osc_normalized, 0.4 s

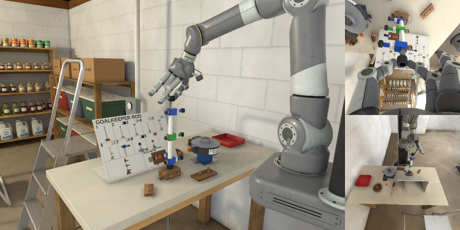R 607 -41 393, 43 1 -90, 7 100 5, 22, tips 0 -25 175, 30 95 176, 0 21 177, -30 102 174. Base. Camera -67 818 546, 60 -77 -22, -78 -62 2

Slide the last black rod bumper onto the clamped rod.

[0.000, -0.002, -0.181, 0.000, 0.000, 0.000, 0.90, 0.000, 0.000, 0.000, 0.000, 0.000, 0.000, 0.000, 0.000, 0.000, 0.000, 0.000, 0.000, 0.000, 0.000, 0.000]
